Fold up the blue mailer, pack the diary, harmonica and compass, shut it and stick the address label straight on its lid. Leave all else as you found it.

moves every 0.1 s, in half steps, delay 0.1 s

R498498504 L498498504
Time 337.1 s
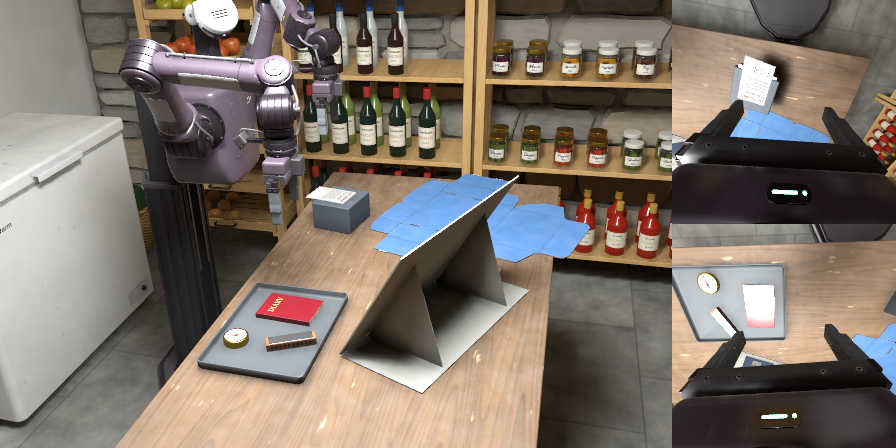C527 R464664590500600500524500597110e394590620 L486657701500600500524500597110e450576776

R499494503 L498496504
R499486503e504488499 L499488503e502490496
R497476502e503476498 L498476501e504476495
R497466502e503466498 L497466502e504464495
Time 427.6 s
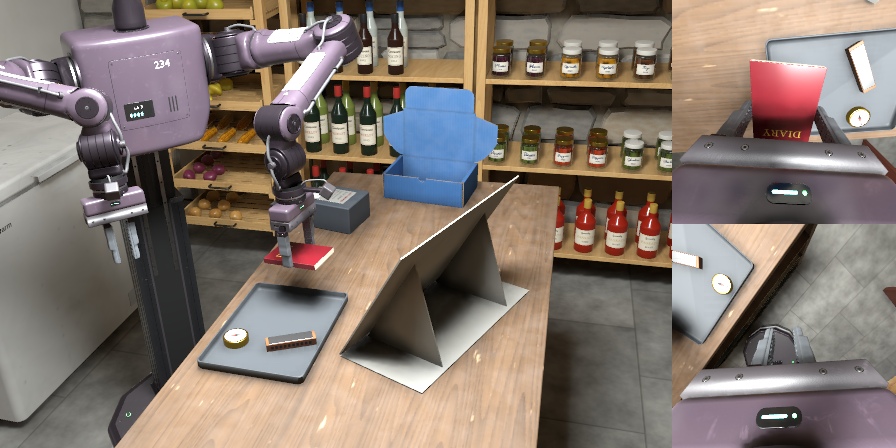C527 R390666548508599485411500454025e315572560 L471687585507600496451499413084e497587649

L563492607496534486500
L559494605496534486500e524526632
L560496606498532487500
L562496610501532487500
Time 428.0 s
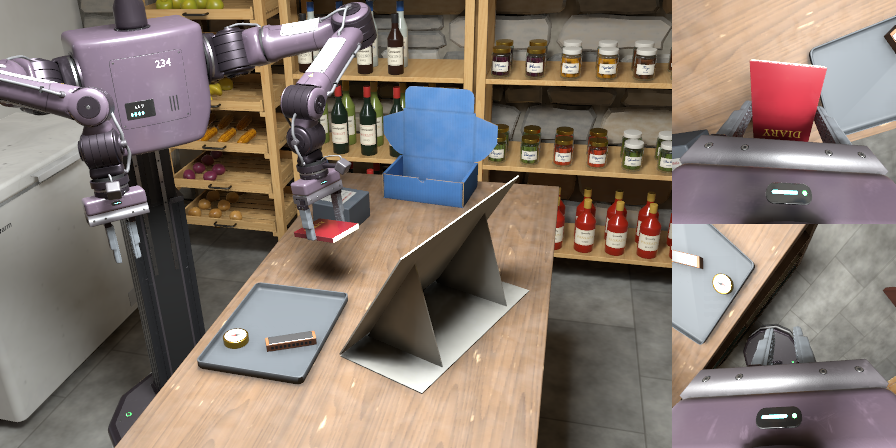C527 R390666548508599485411500454025e315572560 L485686608515598488430502428084e505588677

L560496609505534490500
L558498610510534489500
L558498610512532490500
L558498610513532491500e439544607
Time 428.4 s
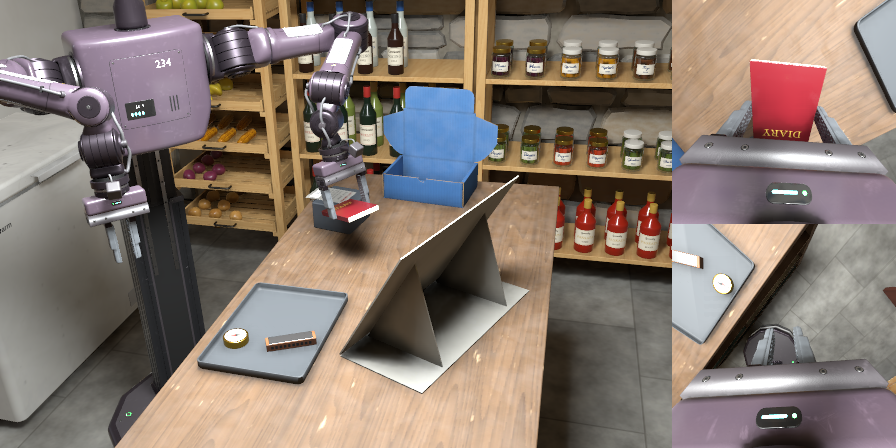C527 R390666548508599485411500454025e315572560 L499685632520597486415510448084e500599711

L558500610516532492500e439514590
L559500612517532493500e442488572
L560498609516532495500e445468565
L559498612515532497500e447458551
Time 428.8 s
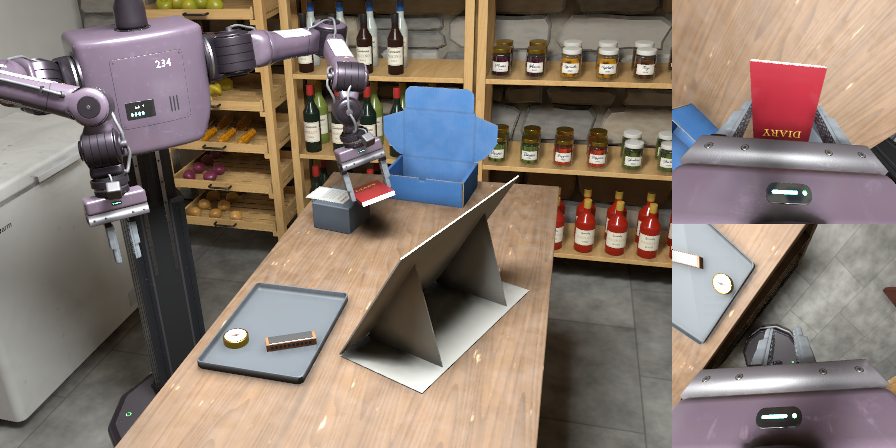C527 R390666548508599485411500454025e315572560 L512685656522597492406519472084e486604733

L558500610513534501500e451470542
L556500607510534505500e459486532
L554502608510534508500e469492522
L552502609508534512500e483486511
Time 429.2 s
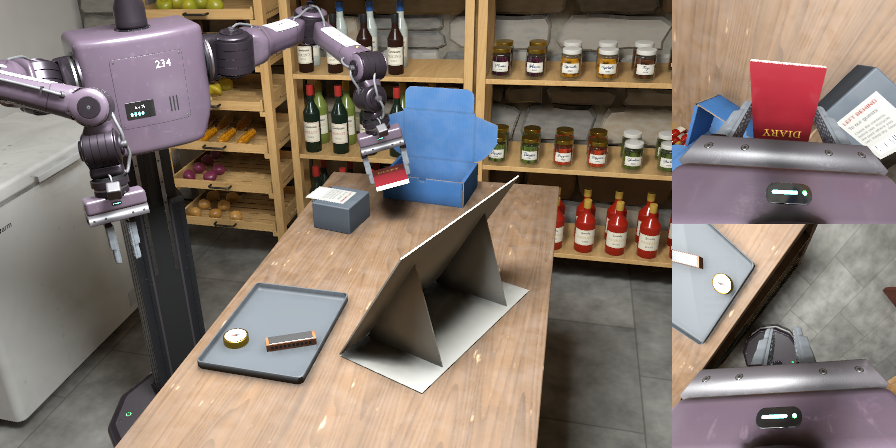C527 R390666548508599485411500454025e315572560 L526686680520598496402519498084e474598743

L551504608507534514500e504478495
L551504608508536516500e523460480
L551502608508536516500e539452465
L549502600505532516500e547454455
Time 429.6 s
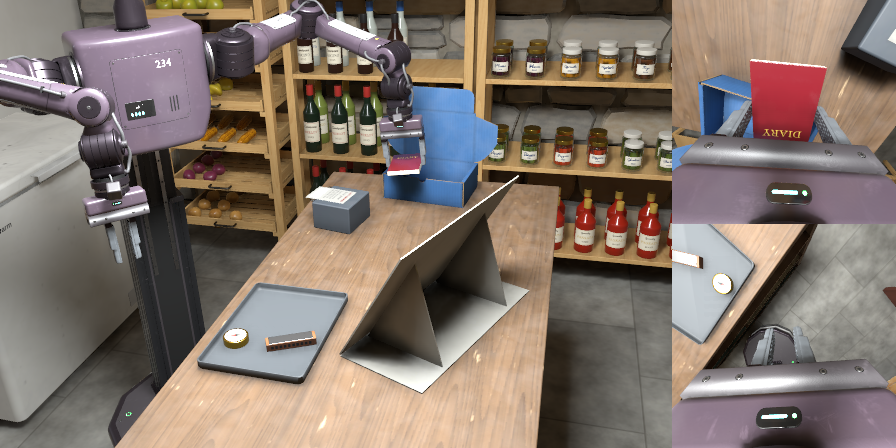C527 R390666548508599485411500454025e315572560 L538687704508600497403508525084e474592743

L529500562504520509500e535474465
Le513492487
hold
hold
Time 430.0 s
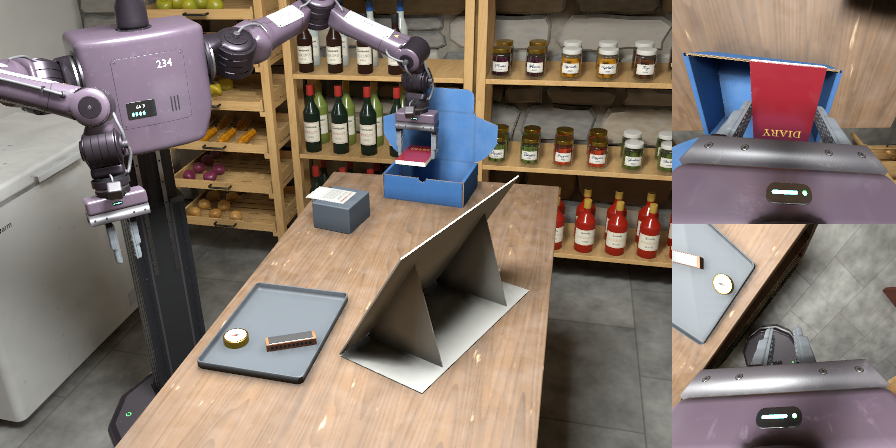C527 R391666548508599485411500454025e315572560 L545688718499600500408500540084e480586737

hold
hold
hold
L497500499
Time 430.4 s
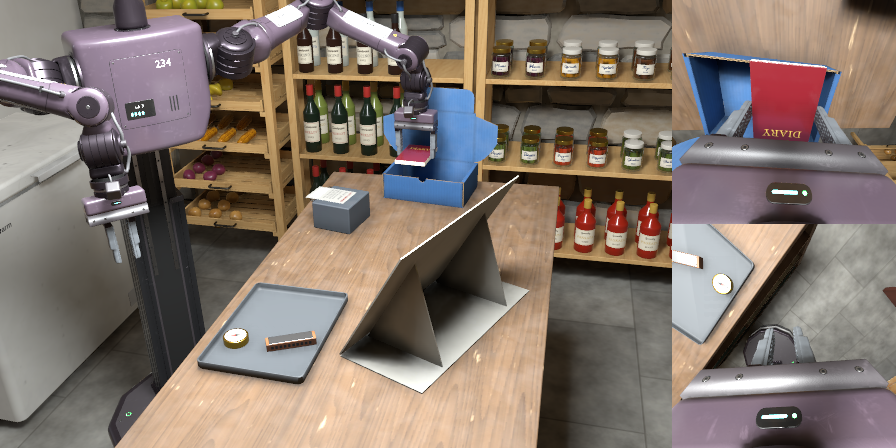C527 R390666548508599485411500454025e315572560 L545687718500600500408500540084e480586737

hold
hold
hold
hold
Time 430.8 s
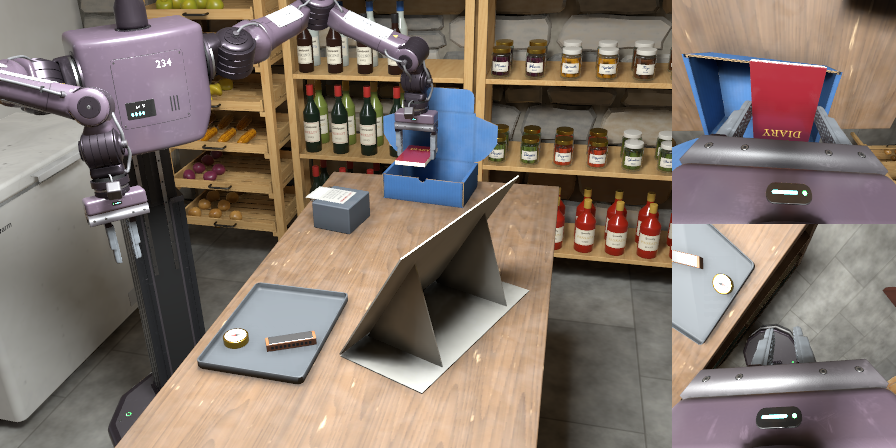C527 R390666548508599485411500454025e315572560 L545688717500600500408500539084e480586737

L505514518
L511534536
L509548532e525502476
L504554521e527498472
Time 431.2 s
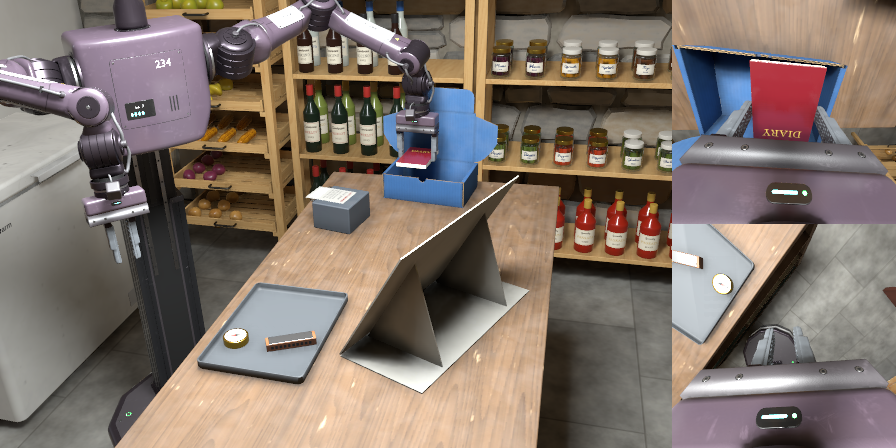C527 R390666548508599485411500454025e315572560 L546691721500600500408500539084e482587736

L500556512e527506472
L498556504e525518476
L497558502e523530480
L498556501
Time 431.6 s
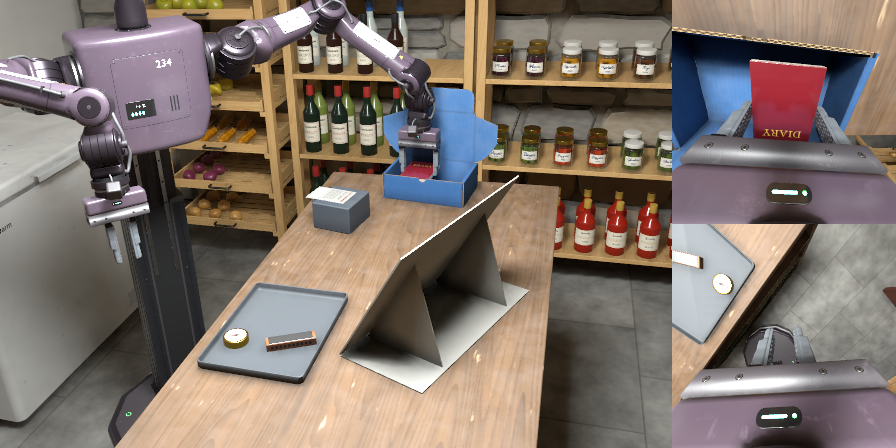C527 R390666548508599485411500454025e315572560 L547704724499600500408500540084e487588730

L498544501
L497528502500500500514
L497512499
hold
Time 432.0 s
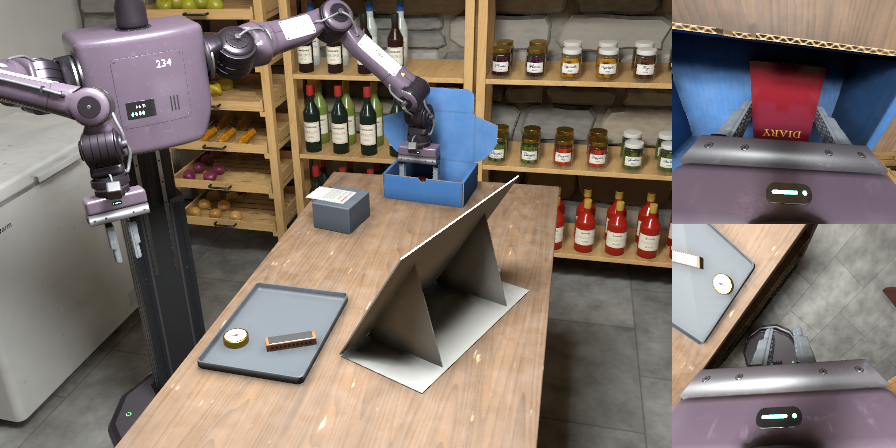C527 R390666548508599485411500454025e315572560 L548715724499600500408499540084e491593727

hold
hold
hold
hold
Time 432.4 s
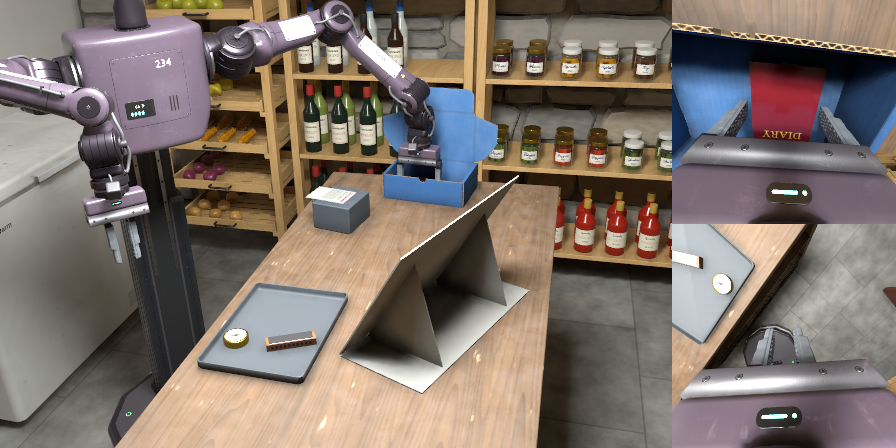C527 R390666548508599485411500454025e315572560 L548715724499600500408499540098e491594726

hold
hold
hold
L496496501
hold
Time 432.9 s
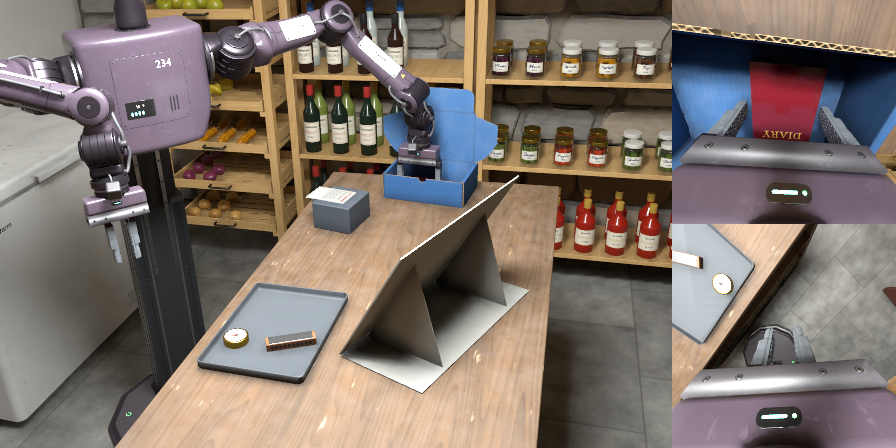C527 R390666548508599485411500454025e315572560 L548715724499600500408500540098e491594727

hold
hold
L497442499
L494390494499498498500
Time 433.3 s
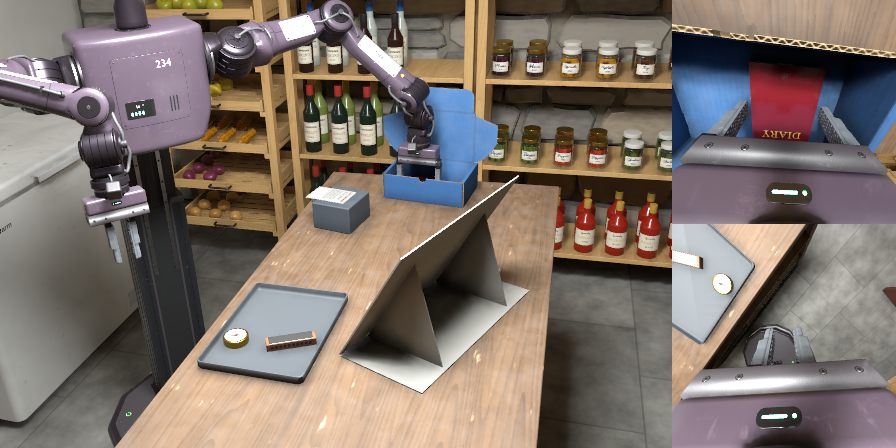C527 R390666548508599485411500454025e315572560 L547714724499600500408499540098e491593727

L484378475499494496500
L473396448498488497500
L464430416496476493500
L455462391492466488500
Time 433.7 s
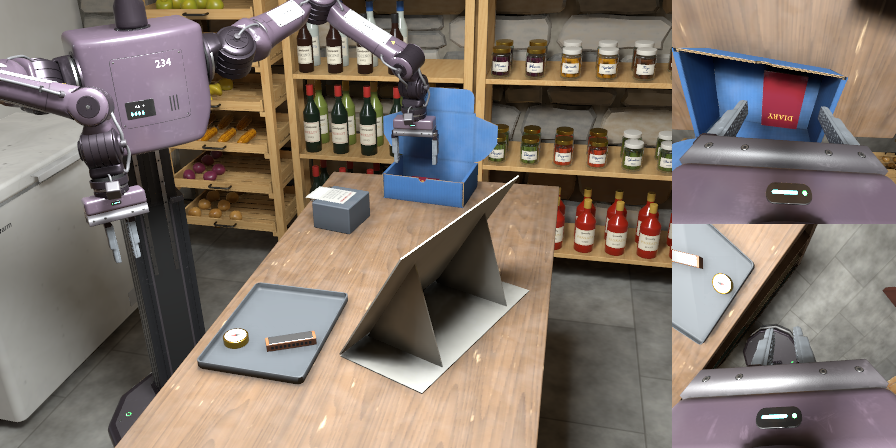C527 R390666548508598485411500454025e315572560 L544690716503600498406503533098e482582735

L450484380490462485500
L448492381490460485500
L448494381490460488500
L448496381489460490500
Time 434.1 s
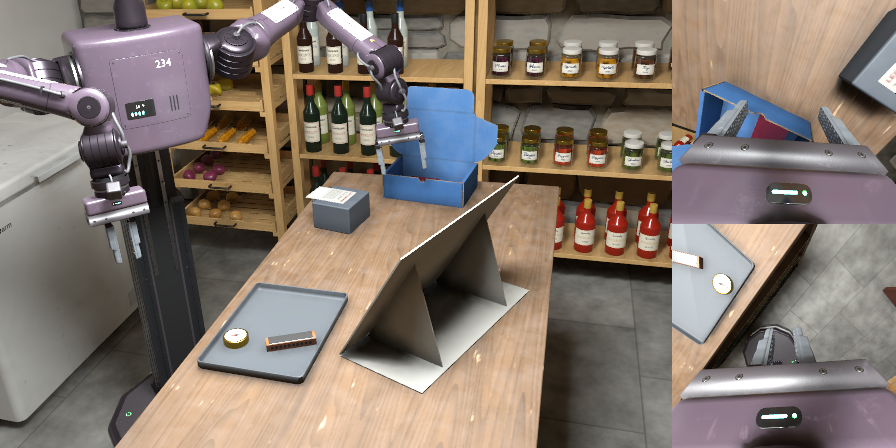C527 R390666548508599485411500454025e315572560 L533687690514599494401515504098e476581739

L448498381488460493500
L447498382488460496500
L446498380487460499500
L444498381485460503500
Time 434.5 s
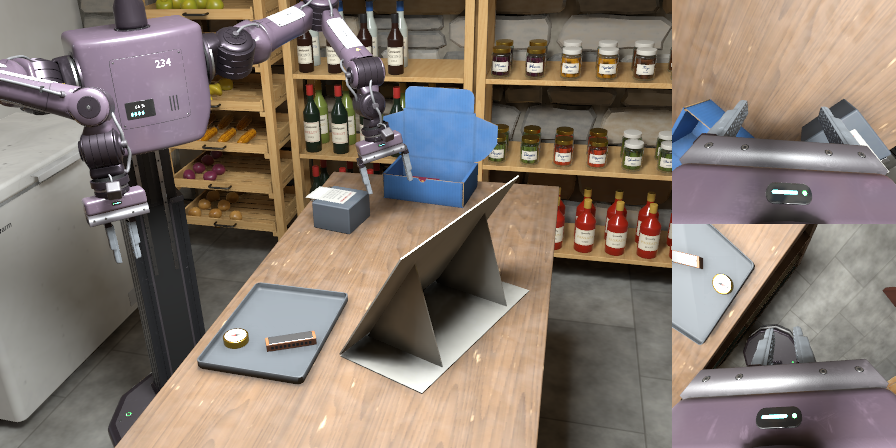C527 R390666548508599485411500454025e315572560 L522687663521597492405518473098e484587734

L444498381484462505500
L444496381484462508500
L444496381483460511500
L444498381483460511500
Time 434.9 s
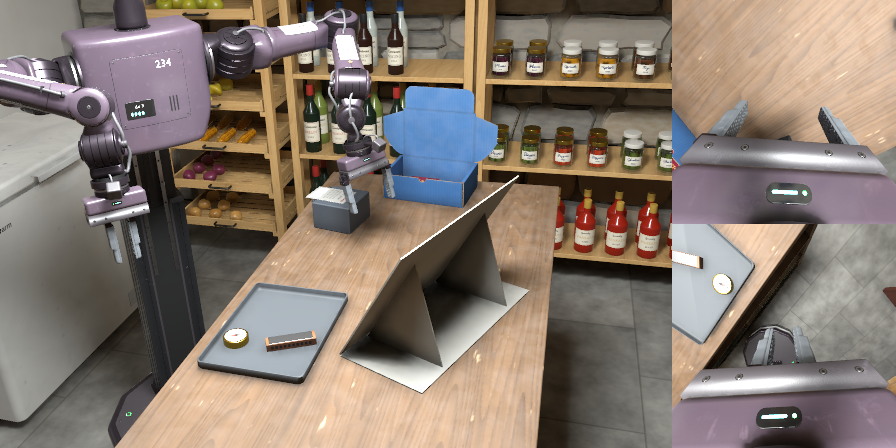C527 R390666548508599485411500454025e315572560 L510687637519597486417509445098e496598720

L444498381485462510500e539548391
L444498381488462510500
L444496381490460511500
L441498384493460512500e510514362
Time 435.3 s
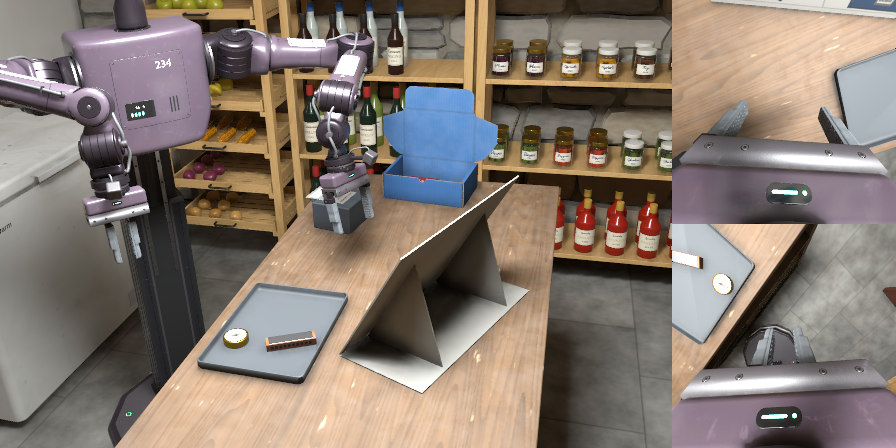C527 R390666548508599485411500454025e315572560 L498687611516597482437496423098e504608697

L441498384496460512500e500482354
L443496384498460511492e487470356
L442498385502460513500e471462357
L442498385504460514500e454452356
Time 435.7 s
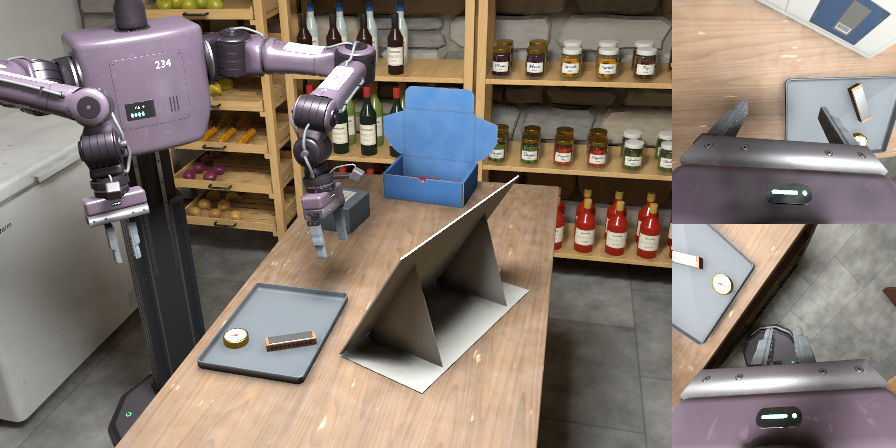C527 R390666548508599485411500454025e315572560 L486687584512598484464490407098e504607666

Re504504499 L443500387504460514500e434452359
L443500387506460513500e419462369
L442504385506460513492e397476372
L443516391505462511500e383492383
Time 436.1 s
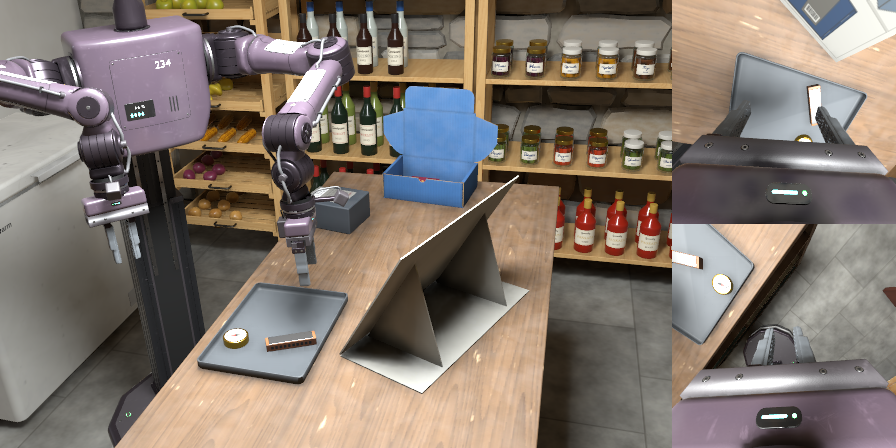C527 R390666548508599485411500454025e315572560 L473687559506600492495493400084e490597636

L456542414503470508492
L471566440502478506500
L484556472501488504492
L495522496
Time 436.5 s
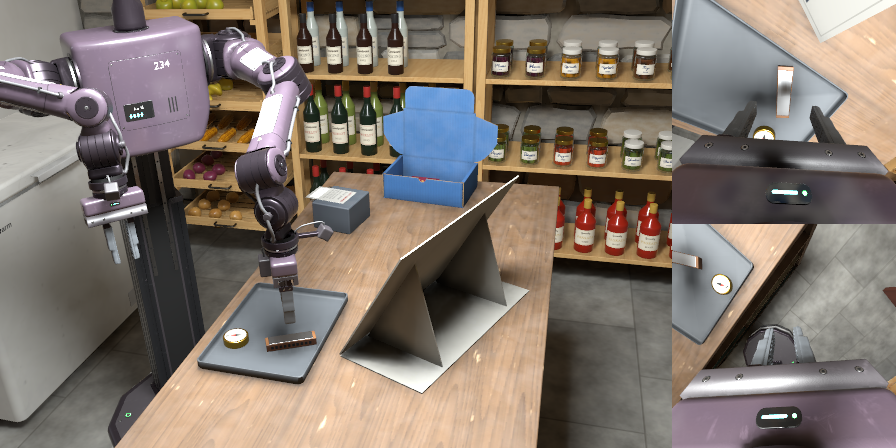C527 R390666548508599485411500454025e315572560 L464698541501600496516496401068e467602616

L502504506
hold
hold
hold
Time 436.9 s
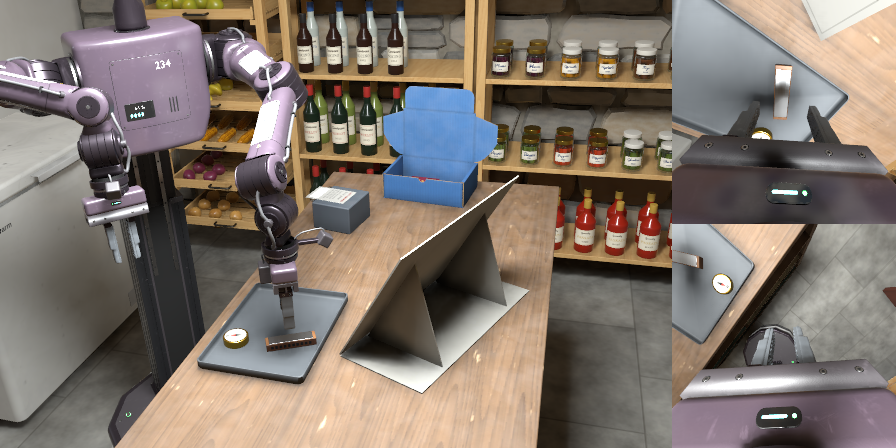C527 R390666548508598485411500454025e315572560 L465699541501600496516496401066e464604615

L499498506500500500497
L502506506500500500492
L503526508
L501546509498498501500
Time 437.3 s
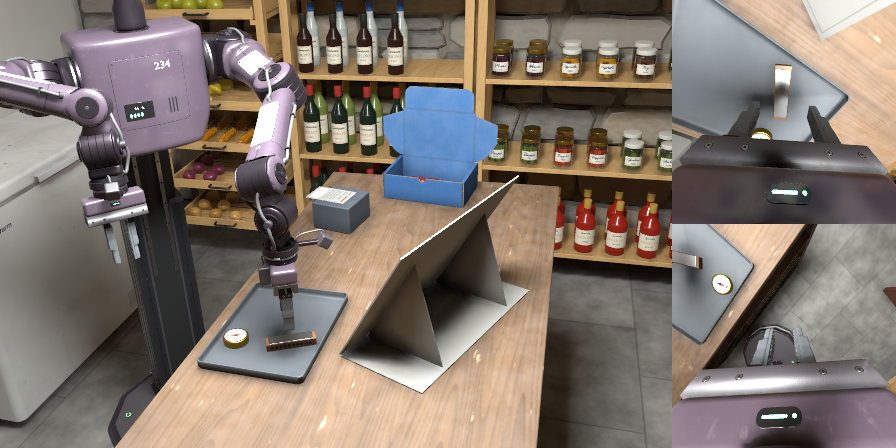C527 R390666548508599485411500454025e315572560 L464700541501600496516496401066e464605615

L502550506
L501548504499500498492
L499540506
L499528506
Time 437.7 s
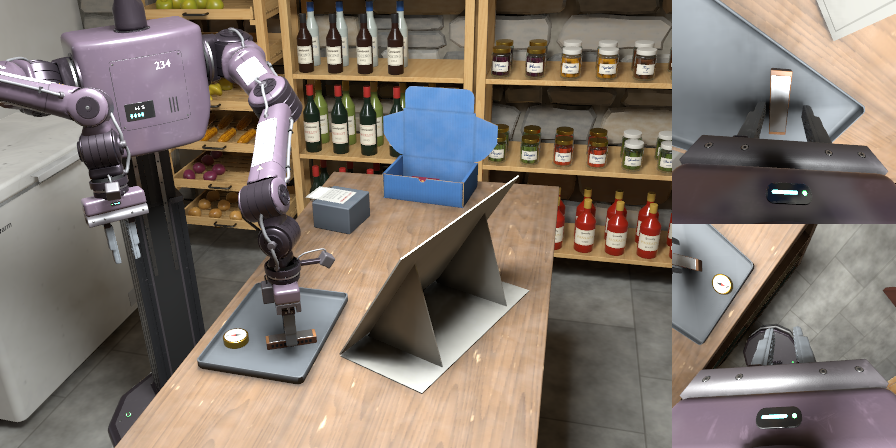C527 R390666548508599485411500454025e315572560 L465711541501600495517495402050e461612614

L500524507498500501492
hold
L500524500498500501492
hold
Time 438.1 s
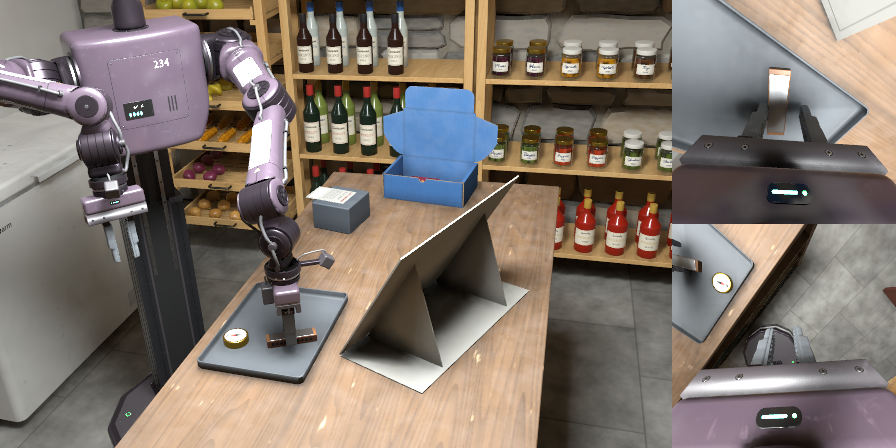C527 R389666548508598485411500454025e315572560 L465711542501600496517496402038e458614614

L501524497497500499492
hold
L502522499496502501492
hold
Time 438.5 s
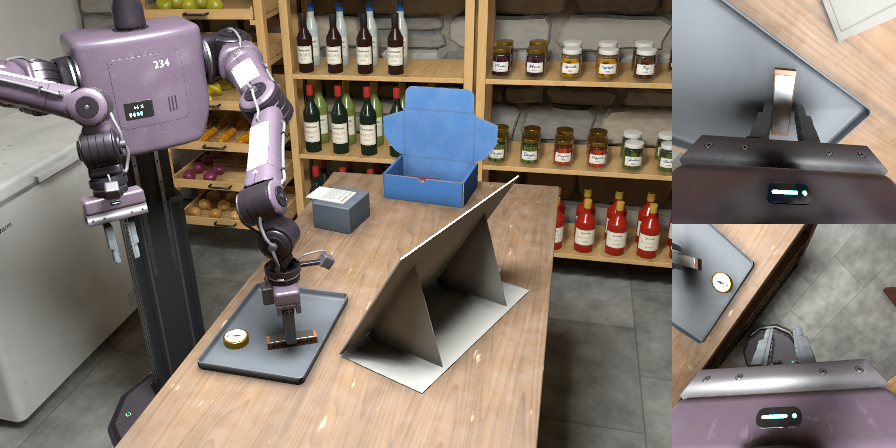C527 R389666548508598485411500454025e315572560 L465711542501600497517497402025e457614613

L502522499497500499492
hold
hold
hold
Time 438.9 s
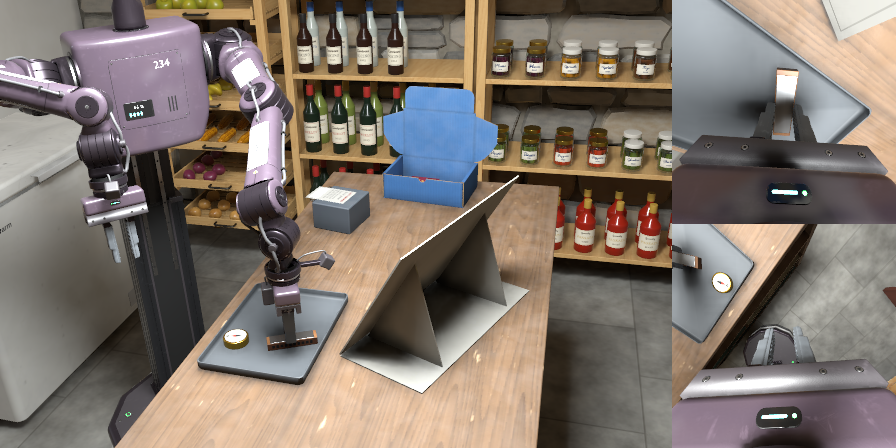C527 R389666548508598485411500454025e315572560 L465711542501600497517497402024e457614613

L501500502500500500500
hold
hold
hold
hold
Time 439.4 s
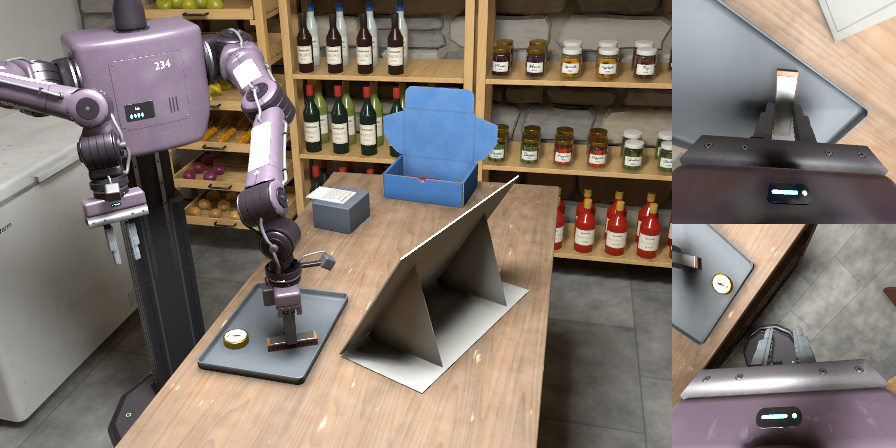C527 R390666547508599485411500454025e315572560 L465711541500600498517498402024e457613613

L500496507500500500500
hold
hold
L500498507500500500493
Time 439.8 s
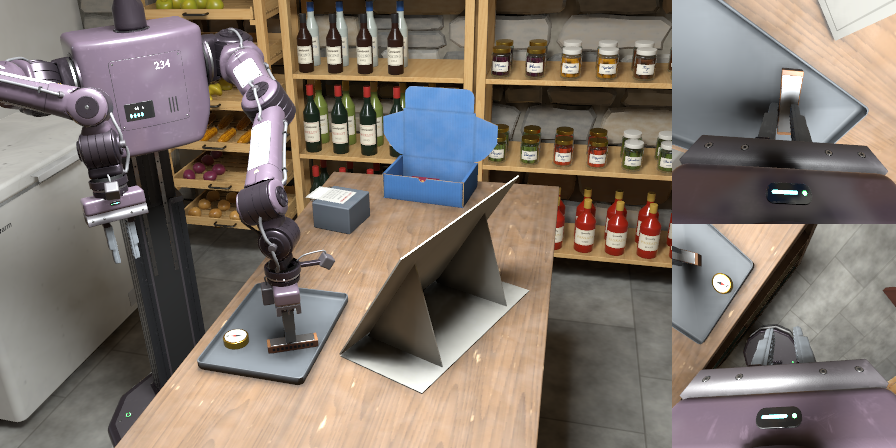C527 R390666548508598485411500454025e315572560 L465711541501600497517497402016e457613613

hold
L500498507500500500540
L500498507500500500540
L500498507500500500540
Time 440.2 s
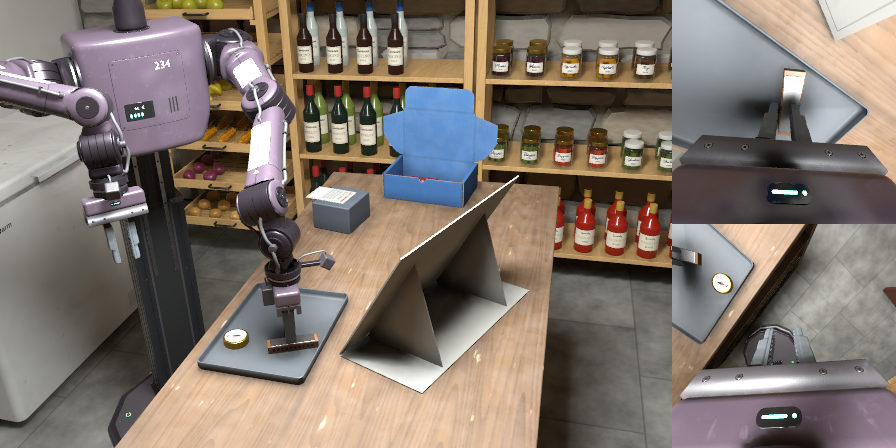C527 R390666548508599485411500454025e315572560 L465711541501600498517498402009e457613613

L500498507500500500540
L498498508500500500540
L498498508500500500538
hold
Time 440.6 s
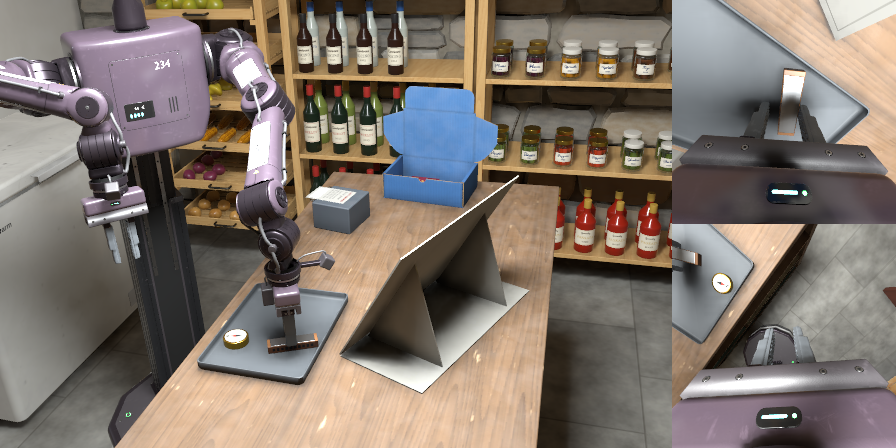C527 R390666548508599485411500454025e315572560 L465711541501600498517498402047e457613613

hold
L500498507
hold
L500496507497500499500
